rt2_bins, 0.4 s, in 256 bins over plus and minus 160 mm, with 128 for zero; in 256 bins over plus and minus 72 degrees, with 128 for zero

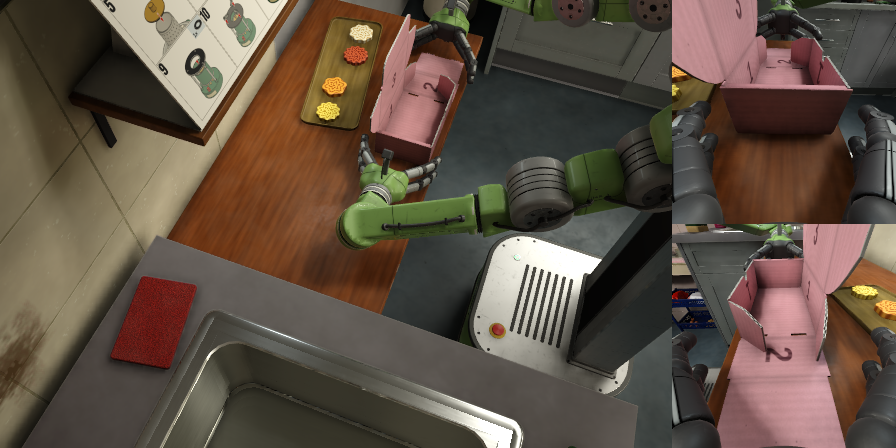R 512 -165 858, 1 95 -32, 100 -1 1, 126, tips 18 -89 137, 18 89 137, -18 89 137, -18 -89 137. L 504 106 851, 0 -95 -31, -100 0 0, 126, tips 19 80 143, 18 -79 144, -18 -79 144, -18 79 144. Base. Camera 342 874 1831, 19 -49 -85, -93 -37 0

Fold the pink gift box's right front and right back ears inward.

0 124 141 126 128 128 129 0 128 128 128 128 128 128 128 128 128 128 128 128 128 104 128 128 128 128 0 128 128 128 128 128 128 128 128 128 128 128 128 128 128 128
